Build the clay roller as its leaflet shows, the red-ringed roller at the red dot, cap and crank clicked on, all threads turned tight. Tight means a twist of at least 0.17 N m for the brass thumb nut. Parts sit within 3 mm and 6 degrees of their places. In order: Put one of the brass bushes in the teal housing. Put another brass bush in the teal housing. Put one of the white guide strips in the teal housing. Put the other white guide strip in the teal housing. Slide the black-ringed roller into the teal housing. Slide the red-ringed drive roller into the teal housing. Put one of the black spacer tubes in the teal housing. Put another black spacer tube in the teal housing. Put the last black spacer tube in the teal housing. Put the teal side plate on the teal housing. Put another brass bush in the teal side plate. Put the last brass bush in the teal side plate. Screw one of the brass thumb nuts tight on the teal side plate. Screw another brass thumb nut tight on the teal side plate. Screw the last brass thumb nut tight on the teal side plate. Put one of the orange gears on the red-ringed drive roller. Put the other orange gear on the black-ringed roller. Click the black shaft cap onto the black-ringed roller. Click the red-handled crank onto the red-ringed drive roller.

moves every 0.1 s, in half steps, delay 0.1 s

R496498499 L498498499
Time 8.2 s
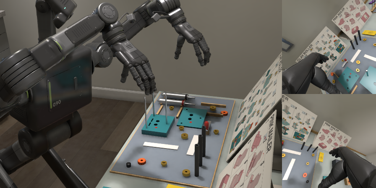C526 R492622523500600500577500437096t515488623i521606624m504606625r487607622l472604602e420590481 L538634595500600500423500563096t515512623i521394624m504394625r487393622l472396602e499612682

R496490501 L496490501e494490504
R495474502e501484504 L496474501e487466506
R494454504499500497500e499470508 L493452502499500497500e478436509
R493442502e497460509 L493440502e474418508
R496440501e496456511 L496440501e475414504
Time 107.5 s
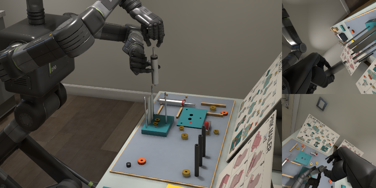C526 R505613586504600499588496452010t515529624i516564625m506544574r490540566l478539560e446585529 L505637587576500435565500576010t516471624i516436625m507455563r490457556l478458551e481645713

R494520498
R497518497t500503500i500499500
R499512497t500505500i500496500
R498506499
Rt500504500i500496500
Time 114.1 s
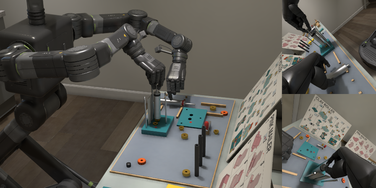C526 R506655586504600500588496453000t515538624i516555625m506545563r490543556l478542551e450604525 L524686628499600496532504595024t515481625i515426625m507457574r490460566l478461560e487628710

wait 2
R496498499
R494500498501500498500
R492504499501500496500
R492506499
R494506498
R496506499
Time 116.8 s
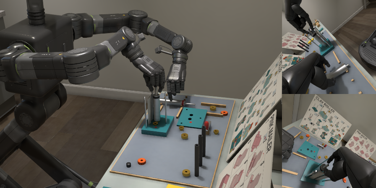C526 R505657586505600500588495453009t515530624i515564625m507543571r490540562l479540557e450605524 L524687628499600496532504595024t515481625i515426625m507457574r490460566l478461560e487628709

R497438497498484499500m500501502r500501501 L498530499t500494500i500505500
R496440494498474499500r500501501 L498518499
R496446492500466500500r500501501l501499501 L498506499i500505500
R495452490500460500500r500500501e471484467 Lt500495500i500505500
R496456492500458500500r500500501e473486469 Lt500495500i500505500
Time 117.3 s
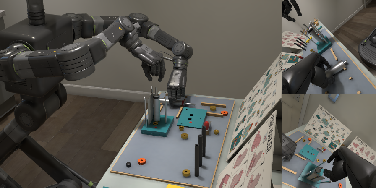C526 R505645585506600501594495466011t515528624i515566625m507544574r490540565l478540559e446600520 L524694627499600497532504595017t515475625i515431626m507457574r490460566l478461560e487631708

R494458492500458500500e473488469 Li500505500
R496456492500458500500 Lt499500500i500506500
R495454490500458500500 Lt500497499i500504499
R495456490500458500500 Lt500490497i501510497m500500498r500500498l500499498
R494456492500458500500 Lt501482495i502514495m500500497r500500497l501500497
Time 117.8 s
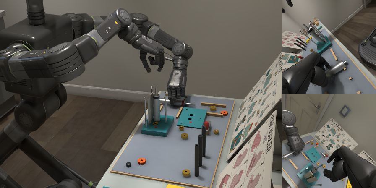C526 R505635583505600502600495499011t515528624i515566625m507544574r490540566l479539560e440598512 L524694627499600497532504595012t515474625i515436626m507457574r490460566l478461560e487631708

R496466492500466500500 Lt502481494i503516494m500500497l501499497
R497480497 Li503516495m500500497r500500497l501499497
Lm500500497r500500497
Lt501482495m500500497l500500498
Li502517494m500500497r500500497l500500498
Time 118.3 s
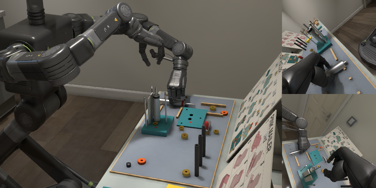C526 R504629582504600503598495521011t515528624i515566625m507544574r490540566l479539560e437598509 L524694627499600497532504595009t516471624i516436625m507457570r490460562l479460555e487631708

hold
Lm500500497r500499497l500499498
hold
R496500499 Lm500500497r500499498l500499498
hold
hold
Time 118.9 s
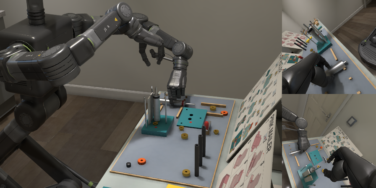C526 R504629582504600503598495521011t515528624i515566625m507544574r490540566l479539560e437598509 L524694627499600497532504595009t515471624i515436625m507456565r490459558l478459552e487631708

Lm500499499r499499499l500499499
hold
R497496497500498500500
R497492497500494500500 L498492499m500499499r500498499
R497486497500488500500 L498484499
R497476497500478500500 L495470496499500497500
R496468494500470500500 L493456491498502493500
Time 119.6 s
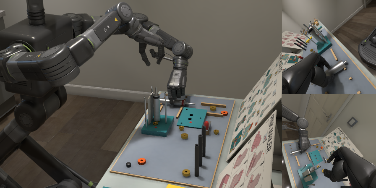C526 R504628582504600503597495524011t515528624i515566625m507544574r490540566l479539560e437598509 L524694627499600497532504595010t515471624i515436625m507455563r490457556l478458551e487631708

R494462492498464499500 L489440483496506486500e499470510
R494460492498460499500 L484430478493508478500e497466514
R495458490500460500500 L478430471490512473500
R496458492500460500500 L476434466487514470500
R496458492500460500500 L475438462486516468500
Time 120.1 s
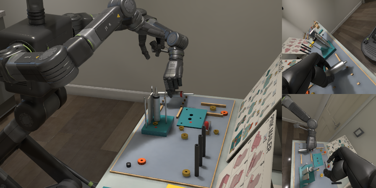C526 R504620580503600503586496551011t515528624i515566625m507544574r490540566l479539560e436599508 L522681623511599492537503593010t515471624i515436625m507455563r490457556l478458551e486625712

R496460492498458499500 L475438462484516467500
R494458492498460499500e511494510 L473440461482518466500
R494458492498460499500e514492515 L475438462480518466500
R494458494498460499500e515490518 L475438462480518466500
R496464494500462500500e516492520 L475440464480516467500e495492507
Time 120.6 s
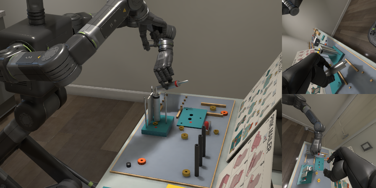C526 R503611579502600503565496576011t515528624i515566625m507544574r490540566l479539560e438598510 L518667614535591477550503587010t515471624i515436625m507455563r490457556l478458551e484622715

R498472495500470500500 L475440464479516469500e497492508
R498480495500482500500 L476444464478516471500e498496506
R497486497500490500500 L477440462476518471500
L477440462474518470500
L476442464474516470500
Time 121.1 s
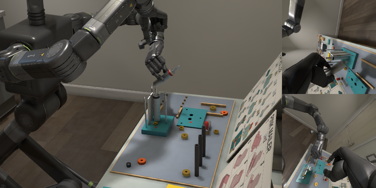C526 R503605578502600503547496588011t515528624i515566625m507544574r490540566l479539560e441597514 L514653604552574457562502579010t515471624i515436625m507455563r490457556l478458551e484620716

L477444462474516472500
L477448462474518472500
L479456463473518474500
L479464463473518474500
L479472463472516476500
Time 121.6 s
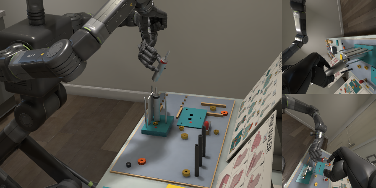C526 R503605578501600503547496588011t515528624i515566625m507544574r490540566l479539560e441597514 L509640595559550436573502569010t515471624i515436625m507455563r490457556l478458551e484623716

L479480463472518476500
L480486461470518477500
L480490461470518477500
L481492462469516479500
L484494467472514482500e496574469
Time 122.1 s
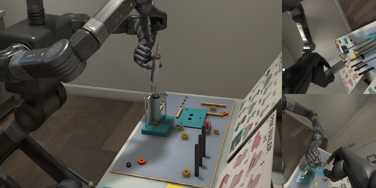C526 R503605578501600503547496588011t515528624i515566625m507544574r490540566l479539560e441597514 L506635586557525421581501559010t515471624i515436625m507455562r490457556l478458551e485634712

L486496472476512485500
L489498482483508488500
L491498489490506492500
hold
L497496497
